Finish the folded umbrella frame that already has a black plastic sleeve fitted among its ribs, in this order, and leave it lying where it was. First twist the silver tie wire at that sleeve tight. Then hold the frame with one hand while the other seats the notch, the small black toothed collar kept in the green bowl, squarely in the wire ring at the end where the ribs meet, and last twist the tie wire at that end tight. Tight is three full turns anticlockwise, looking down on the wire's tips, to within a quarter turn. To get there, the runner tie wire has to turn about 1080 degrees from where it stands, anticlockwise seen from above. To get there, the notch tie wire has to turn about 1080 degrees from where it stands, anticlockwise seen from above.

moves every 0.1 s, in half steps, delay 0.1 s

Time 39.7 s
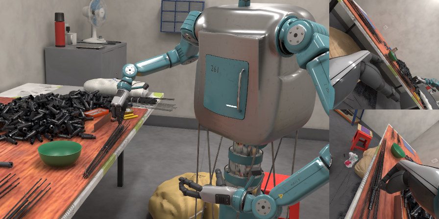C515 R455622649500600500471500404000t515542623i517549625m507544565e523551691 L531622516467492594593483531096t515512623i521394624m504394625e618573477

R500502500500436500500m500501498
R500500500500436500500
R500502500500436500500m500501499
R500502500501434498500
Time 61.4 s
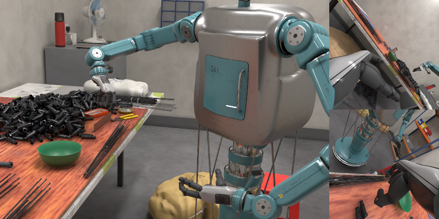C515 R442604624486599497561506421024t516520607i516575609m507544574e486537682 L531622516467492594593483531096t515512623i521394624m504394625e618573477

R463506425492534516500t500498499i500498499
R457508417491534518500t500500499i500497500
R453506411491534518500t500502500
R453508409492534516500t500503500
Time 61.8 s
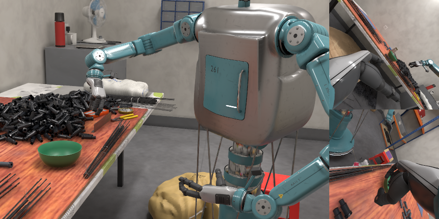C515 R433604608473596497538508408021t517522606i517571608m507544574e484542679 L531622516467492594593483531096t515512623i521394624m504394625e618573477

R454508408492532516500i500498499
R456506408491532518500t501504499i501496498m500500497
R456506413491534518500t500499500i500499500m499500500
R460506420491534518500t500500501i500501501m500500501
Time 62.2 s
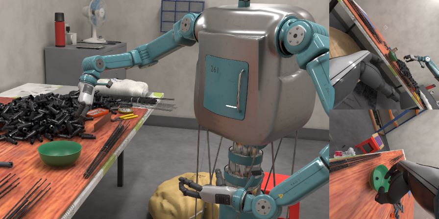C515 R421606587461592501511505401015t517525606i517567607m506544572e479557666 L531622516467492594593483531096t515512623i521394624m504394625e618573477

R466508433492534516500t500499501m500500502
R471512443494532517500
R471524443495524513500
R470538441497516509500
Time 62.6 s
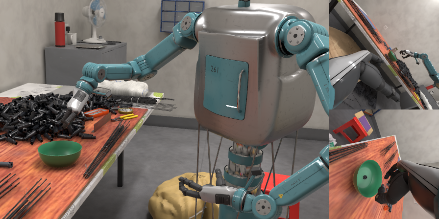C515 R415607576453588505490501400017t517524607i517569608m506544574e479565657 L531622516467492594593483531096t515512623i521394624m504394625e618573477

R478564454
R488582475
R494574492
R501554498
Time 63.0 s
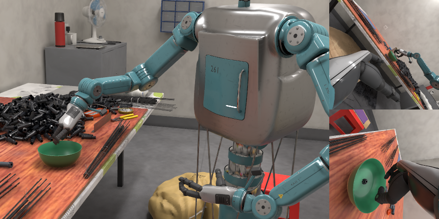C515 R410621567451587507485500401017t517524607i517569608m506544574e480572644 L531622516467492594593483531096t515512623i521394624m504394625e618573477

R502528501
hold
hold
hold
R500516500
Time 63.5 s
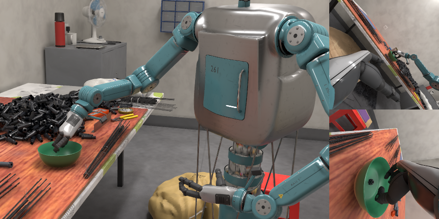C515 R410626567450587507485500401017t517524607i517569608m506544574e481574642 L531622516467492594593483531096t515512623i521394624m504394625e618573477

R500532500
R500534500
R500528500
R500520500
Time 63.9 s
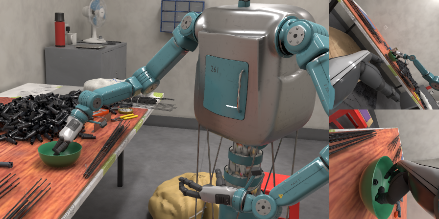C515 R410631567450587507485500401017t517524607i517569608m506544574e482575641 L531622516467492594593483531096t515512623i521394624m504394625e618573477

R500512500
R500506500
hold
hold
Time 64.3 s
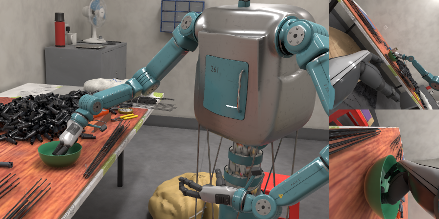C515 R410634567450587507485500401017t517524607i517569608m506544574e482576640 L531622516467492594593483531096t515512623i521394624m504394625e618573477

hold
R500502500
R497506501
R497510501
R497512501
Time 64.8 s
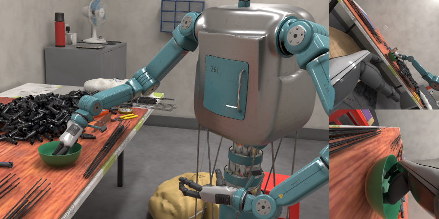C515 R410635568450586507485500401017t517524607i517569608m506544574e482576640 L531622516467492594593483531096t515512623i521394624m504394625e618573477

R499512502
R500512500502502501500
R500510500
R500500500500500500500
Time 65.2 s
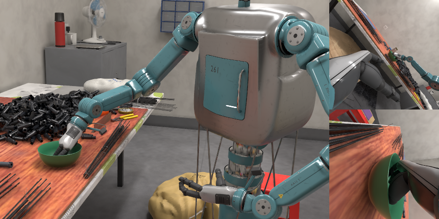C515 R410637568450586508485500401017t517524607i517569607m506544574e483576639 L531622516467492594593483531096t515512623i521394624m504394625e618573477

Ri500501500
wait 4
Rt500501500i500499500
Rt500505500i500495501
hold
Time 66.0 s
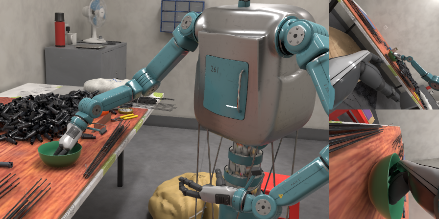C515 R410637568450586508485500401018t517524607i517569607m506544574e483576639 L531622516467492594593483531096t515512623i521394624m504394625e618573477

R502500501501500498500t501504500i501495500
Ri501494500
Ri501494500
Rt500502500i500495500
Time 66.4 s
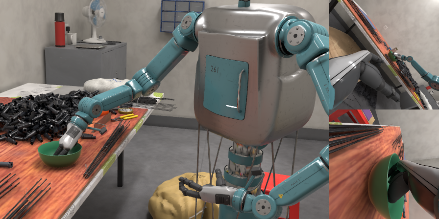C515 R410637568451587508485500401010t518529607i518563608m506544574e482576639 L531622516467492594593483531096t515512623i521394624m504394625e618573477

Ri500499500
Rt500501499i500498499m500500499
Rt500503498i501496498m500500497
hold
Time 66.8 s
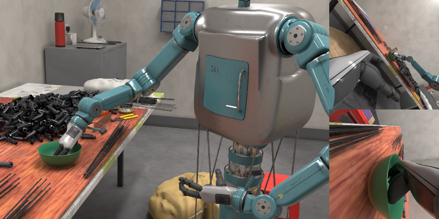C515 R410637568451587508485500401007t518530607i518560608m506544574e482576639 L531622516467492594593483531096t515512623i521394624m504394625e618573477

Rm500500497
Rt500501499i500497499m500500497
Rm500500497
Rm500500497
hold
R498498499 L485498495490496505500
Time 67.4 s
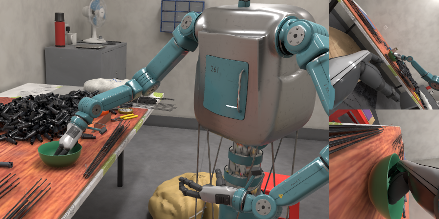C515 R410637568451587508485500401006t518531606i518560608m507544568e482576639 L531622516467492594593483531096t515512623i521394624m504394625e618573477

R498496499 L466496488477492511500
R500492500 L453492483467488516500
R500488500 L444488478460486518500
R500482500 L442488473454484516500
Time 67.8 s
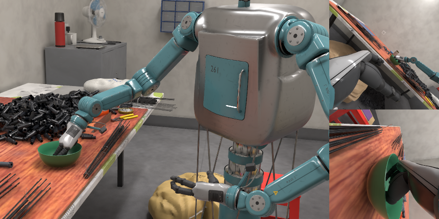C515 R410635568451587508485500401006t518531606i518560608m507544567e482576639 L523622513461506592592498539096t515512623i521394624m504394625e617574477

R498476499 L438486472452484517500
R500472500 L437484469448486516500
R500466500 L435480469444486514500
R500454500 L436478465442486514500
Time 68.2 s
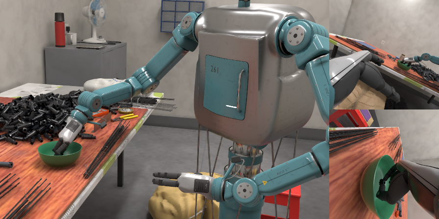C515 R410630568451587508485500401006t518531606i518560608m507544567e482575641 L509620506449533580586524545096t515512623i521394624m504394625e615575478

R498442499 L438476466441488511500
R506438477 L442474465439490506500
R517442446 L446472466437494503500
R528460421 L452470466436498501500
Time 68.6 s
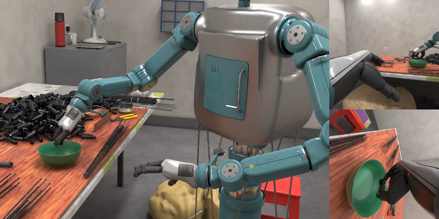C515 R411618564451587508485500401006t518531606i518560608m507544567e480573642 L496615498441559555580548534096t515512623i521394624m504394625e611575477

R533484406 L458468468436500501500
R535498400 L463464472437504499500
R535502400 L468462476438508495500
R535502400 L476462477439510493500
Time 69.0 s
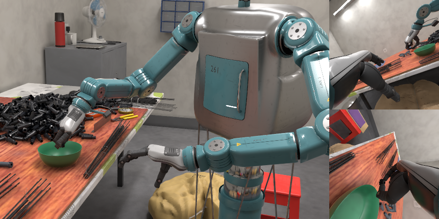C515 R418615545451587508485500401006t518531606i518560608m507544567e479575628 L487609491441578522581559507096t515512623i521394624m504394625e603568469

R535502400 L483462481441514492500
R535506400 L489460488442518490500
R534514404 L493460489444522491500
R529532423i501496498 L496460492446524490500
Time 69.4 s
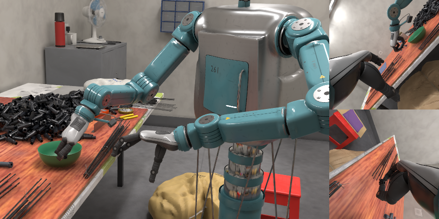C515 R425616523451587508485501401006t518531606i518560608m507544567e482576610 L483601486447584492582550473096t515512623i521394624m504394625e593551457

R520554450t500502499m500500499 L500460494448526490500e457400477
R510564476i501495498m500500498 L503460497450528491500e461402484
R503562492t501503499m500501497 L504462499453528490500
R500552500 L508464503456528491500
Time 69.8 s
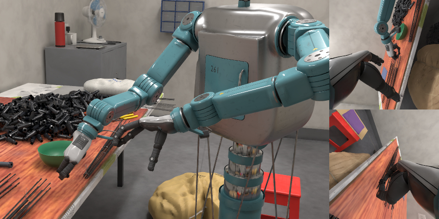C515 R429627514451587508485501401006t518531607i518560608m507544566e486575598 L484592484448580471576528442096t515512623i521394624m504394625e585531452

R499538502t500502498m500501498 L508466503462528493500
R501524503t499501498i500496498 L508470503467526493500
R502514501t499501499i500497499m500499501 L508474503470522494500
R500508500m500499503 L506482502480514497500
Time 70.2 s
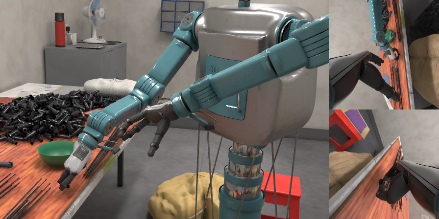C515 R429634514451587508485500401007t518531607i518560608m507545564e487576596 L485585484444573460564506423096t515512623i521394624m504394625e580514452

hold
Rt500501499m500500502 L500498500498502499500
hold
hold
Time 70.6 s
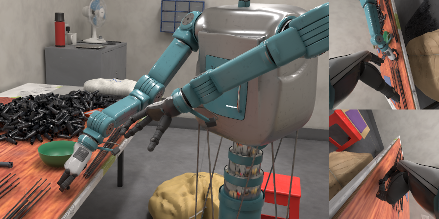C515 R429635514451587508485500401006t518531607i518559608m507544567e487576595 L486583484443570458560500420096t515512623i521394624m504394625e579509453

R499504502
R500510500
R500512500
R500510500
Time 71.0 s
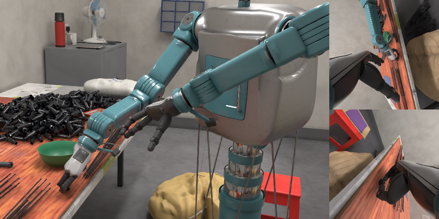C515 R429636514451587508485500401006t518531607i518559608m507544567e488575595 L486583484443570458560500420096t515512623i521394624m504394625e579509453

R500510500
R500500500
hold
hold
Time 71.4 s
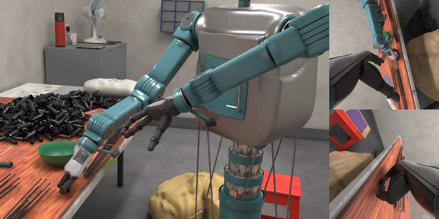C515 R429637514451587508485500401006t518531607i518560608m507544567e488575594 L486583484443571458560500420096t515512623i521394624m504394625e579509453

hold
hold
hold
Ri501497498
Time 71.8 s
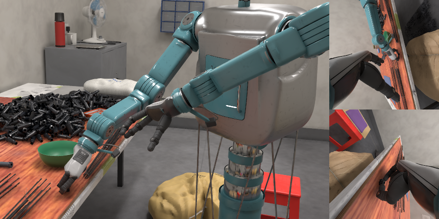C515 R429637514451587508485500401006t518531607i518560608m507544567e488575595 L486583484443571458560500420096t515512623i521394624m504394625e579509453

Ri500499499
Rt500499500i500501500
hold
Rt500498500i500502500
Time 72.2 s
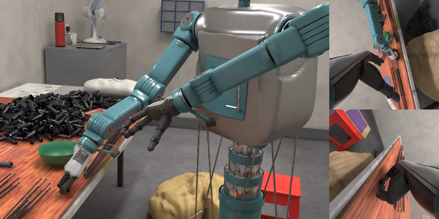C515 R429637514451587508485500401007t518530607i518560608m507544567e488575595 L486583484443571458560500420096t515512623i521394624m504394625e579509453

Rt500497500i500503500
Rt499496500i499505500m500500501
Rt499494501i499508500m500500504
Rt499497500m500499505
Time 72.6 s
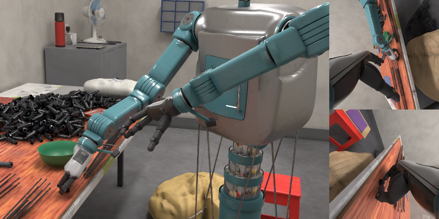C515 R429637514451587508485500401013t517527607i518564608m507544568e488575595 L486583484443571458560500420096t515512623i521394624m504394625e579509453

Rm500500505
hold
Rm500500502
hold
hold
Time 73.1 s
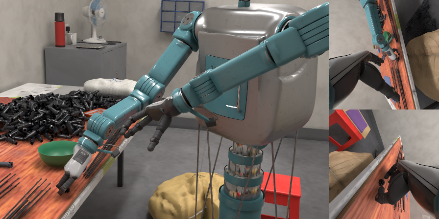C515 R429637514451587508485500401017t517524607i517570608m507543574e488575595 L486583484443571458560500420096t515512623i521394624m504394625e579509453

R500498500
hold
R500498500
R500494500
R500488500
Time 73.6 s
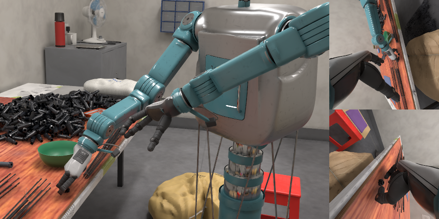C515 R429636514451587508485500401017t517525607i517570608m507543574e488575595 L486583484443571458560500420096t515512623i521394624m504394625e579509453

R500480500
R500474500
R500466500
R502462501
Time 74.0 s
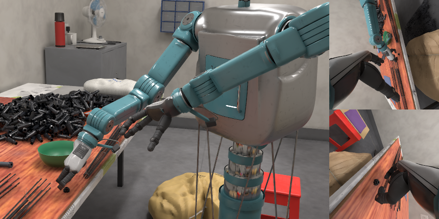C515 R429631514451587508485500401017t517525607i517570608m507543574e487576596 L486583484443571458560500420096t515512623i521394624m504394625e579509453

R500464500
R500472500
R500482500
hold
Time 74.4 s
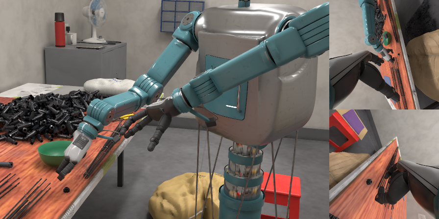C515 R429625514451587508485500401017t517525607i517570608m507543574e486576598 L486583484443571458560500420096t515512623i521394624m504394625e579509453

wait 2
Rt500499502i499502503
Rt501492510i498510512
Rt501479517i498524516
Rt500470514i499531511
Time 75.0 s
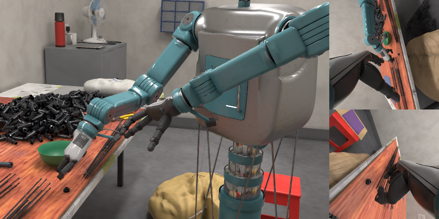C515 R429624514451587508485500401021t517523610i516573613m507543574e486576598 L486583484443571458560500420096t515512623i521394624m504394625e579509453

Rt501471506i501521504
Rt499483500i501511499
Rt498493499i501504499
Rt497498499
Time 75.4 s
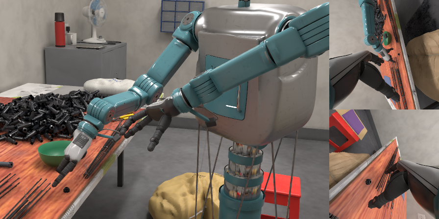C515 R429624514451587508485500401068t518490624i515603624m507543574e486576598 L486583484443571458560500420096t515512623i521394624m504394625e579509453

Rt498499500i500501500
Lm500503500
Li498500500m500520498
Li496500500m500547483
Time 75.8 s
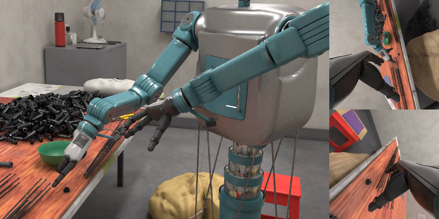C515 R429624514451587508485500401072t515488623i516606624m507543574e486576598 L486583484443571458560500420096t515512623i521394624m504396625e579509453

Li495500500m502556459
Lm502540454
Li498500500m502516467
hold
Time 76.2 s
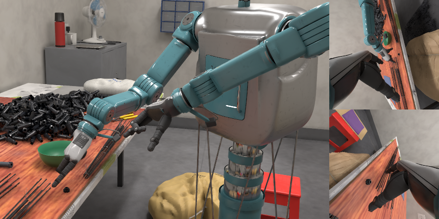C515 R429624514451587508485500401072t515488623i516605624m507543574e486576598 L486583484443571458560500420072t515512623i516396624m506455583e579509453

Lm500501495
Rt501501500i500499500 Lt500499500i499501500
R499486504499502497500t500506501i499494501 L497500501t500494501i499507501
R499470508495504496500t500511501i500489501 L492500504t500488501i500511501
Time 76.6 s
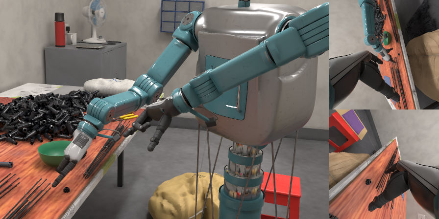C515 R429624514451587508485500401070t515489623i516604624m507543574e486576598 L486583484443571458560500420070t515511623i515396624m506457574e579509453

R499444515491508495500t500515501i500485501 L487500508t500486500i500514498
R502422524490514492500t500513500i500486500e477494536 L481502510t500487496i500513492
R506416542488514492500t500512500i500487500e473496552 L477502511500502500500t500488489i500514485
R509426565490512492500t500512500i500494500 L472502513t500488483i501512485
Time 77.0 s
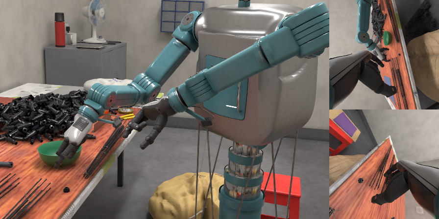C515 R429611518455589505477495403046t515505624i515587625m507543574e483576603 L483584486443571458560500420044t516495622i515414620m506457574e576509454

R512448568489516490500t500506500i500495500 L469500517t500491486i501510490
R509468558486520486500t499500500i500499500 L464500519t501489492i502509497
R507484547482524485500t500503500i500496500 L461502520500502500500t500497498i500500499
R504490542480526485500i500496500 L461504520t500495499i500502499m500500499
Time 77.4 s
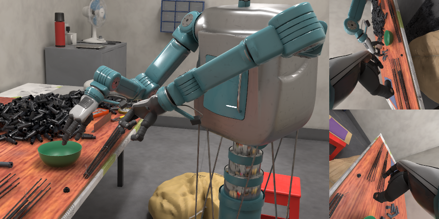C515 R432601531463593501465487407036t515512624i515581625m507543574e483578616 L475584489443571458559500419024t516481607i517428608m506457574e569509457

R507490551479526482500t500499500i500499500 L459502520t500499500i500503500m500499500
R512488568479526482500t500499500i500499500 L459502521t501497499
R514488581478526484500t500505500i500494500m500500499 L459502521500502500500t501497500m500500501
R513486583478526484500t500502500i500499500m500500501 L460502522t500497500
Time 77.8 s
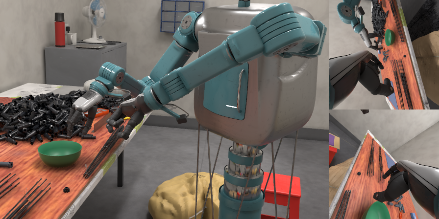C515 R434598543475596491446478419033t515513624i515579625m507543574e488582625 L467585494443571459558500419021t517479606i517430608m506456574e560510461

R515486584480526485500i500501500 L459502520t500498500i501503499m500500499
R515486584481526483500t500499500 L459502520500502500500t500501500i500500499m501500500
R514488586479526482500 L459502521t501500500i500499500
R514488586478528484500 L459502521499502502500t500499500m500500501
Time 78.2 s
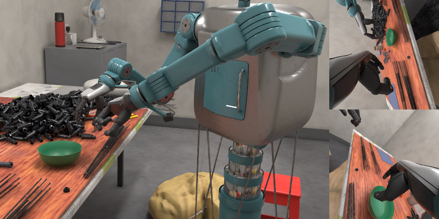C515 R438595561484597480428474435031t515515624i515578625m507543575e497585640 L458585498442571460557500418018t517477606i517432607m506456574e552510467

R517486584480528485500 L460502522
R515486584481526483500 L461502520500502500500
R515488584479526482500 L459502520
R515488584478526484500 L459502521
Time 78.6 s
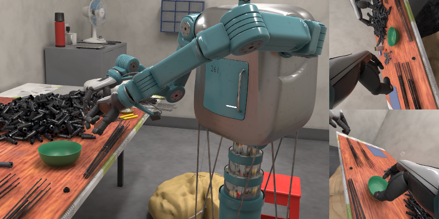C515 R442592578490594467414475455031t515515625i515578625m507543575e509585652 L449586503441571460556500417017t517475606i517430608m506456575e545511473

R517488584480526485500 L459502521
R517488584481526483500 L459502520500502500500
R517488584479526482500 L459504520
R517488584478526484500 L461502520
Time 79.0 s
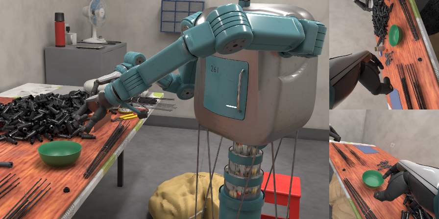C515 R445589596494589454405481476031t515515625i515578625m507543575e523584661 L440586507441571461555500417017t517475606i517430608m506456575e538512482

R517488584480526485500 L464502519499502502500
R517488584481526483500e558490510 L469500517
R516488582479526482500 L474502514
R515488577480524485500 L477502511
